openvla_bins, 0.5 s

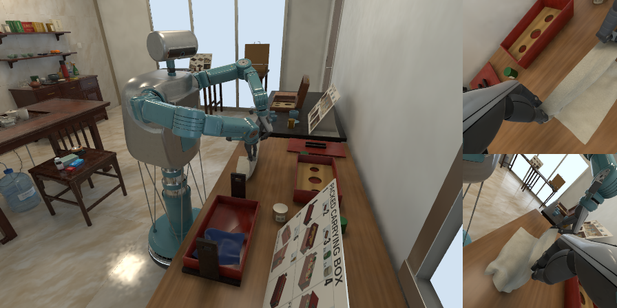R 92 16 1125, 6 87 49, 27 -48 83, 0, tips 12 39 125, 20 45 124, 2 47 125. L 151 -82 1303, -41 71 56, -84 -54 6, 0, tips 15 -46 125, 26 -50 126, 4 -46 125. Base. Camera 664, -3 -88 -47

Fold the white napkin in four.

179 175 137 135 136 116 0 128 128 128 128 128 128 128 128 128 180 175 137 130 126 132 0 128 128 128 128 128 128 128 128 128 128 128 128
